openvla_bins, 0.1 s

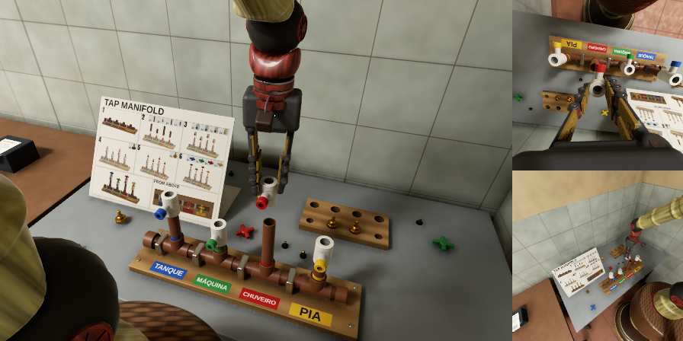R 24 21 623, -2 82 57, -99 -9 10, 31. Base. Camera 638, 2 -82 -57

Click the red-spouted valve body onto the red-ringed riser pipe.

126 132 127 128 128 128 0 128 128 128
